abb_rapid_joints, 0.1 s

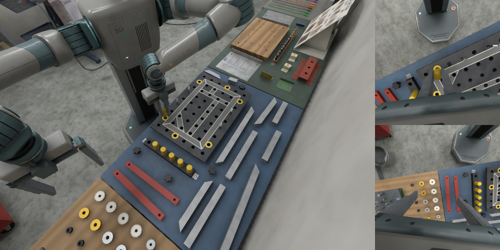R joints 116 60 -98 93 -76 103 -146, 585 -438 259, 0 0 -100, 0 100 0, 128. L joints 109 5 -107 115 102 -68 105, 431 -69 91, 0 1 -100, 0 100 1, 23. Torso joints 672. Base. Camera 899 -263 755, -44 30 -85, 60 80 -2
T_ROB_R: MoveAbsJ [115.5,59.6,-98.4,93.2,-76.4,102.9,-145.8], vmax, fine, tool0;
T_ROB_R: g_MoveTo 128.0;
T_ROB_L: MoveAbsJ [109.5,4.8,-107.4,115.3,101.7,-68.4,105.5], vmax, fine, tool0;
T_ROB_L: g_MoveTo 22.8;
Set_torso [671.6];
Set_base [0.0,0.0,0.0];

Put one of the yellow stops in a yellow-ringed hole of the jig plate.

T_ROB_L: MoveAbsJ [109.3,4.6,-107.5,115.3,101.4,-68.3,105.6], vmax, fine, tool0;
T_ROB_L: g_MoveTo 12.2;
Set_base [0.1,0.0,0.0];
